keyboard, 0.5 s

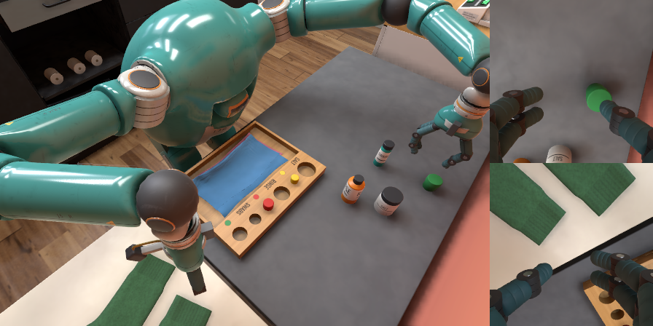R -90 536 185, 0 100 1, -35 -1 94, 38, tips 0 -28 145, 12 27 146, -12 27 146. L 474 565 474, -1 100 0, 73 1 -69, 58, tips 0 38 146, 12 -37 147, -12 -37 147. Base. Camera 654, 0 79 62, 100 -1 0

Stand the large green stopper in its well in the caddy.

R> a59 r21 s65 k1 e10 x1 L> d18 f23 s37
